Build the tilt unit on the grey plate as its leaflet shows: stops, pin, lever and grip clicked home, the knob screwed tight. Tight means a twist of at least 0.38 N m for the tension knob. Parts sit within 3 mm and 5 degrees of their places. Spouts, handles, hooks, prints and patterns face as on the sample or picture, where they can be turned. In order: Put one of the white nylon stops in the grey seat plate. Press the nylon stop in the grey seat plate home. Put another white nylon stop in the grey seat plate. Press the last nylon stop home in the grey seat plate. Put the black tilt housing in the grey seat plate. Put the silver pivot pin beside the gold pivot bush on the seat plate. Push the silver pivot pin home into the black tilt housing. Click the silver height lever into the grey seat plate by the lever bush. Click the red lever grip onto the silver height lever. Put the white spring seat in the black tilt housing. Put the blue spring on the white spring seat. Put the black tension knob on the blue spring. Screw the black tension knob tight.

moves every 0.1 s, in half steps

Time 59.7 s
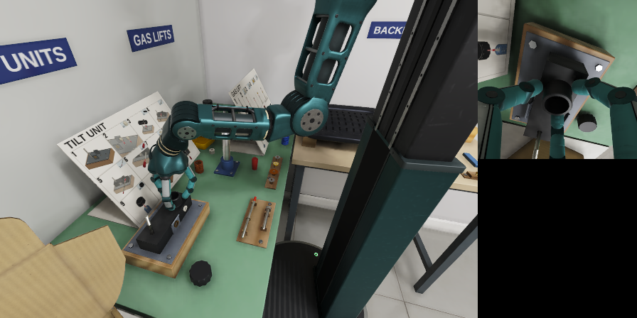C535 R451607362496599489589498455047t500468652i527516651m473516652e534551374

Rt500496500i504502501
Ri502501501
Ri502501501
hold
Ri503501501
hold
R500496500t500499500i504502501m499501500
R500476500i504503501
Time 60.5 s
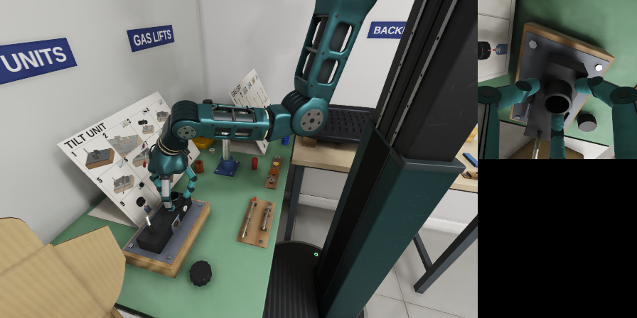C535 R451607362497599489589498455052t500466652i530517652m470517652e534551374

R499456502499504502500i502501500
R502460507489522500500i499500500
R506476513478542500500
R509488516472554500500
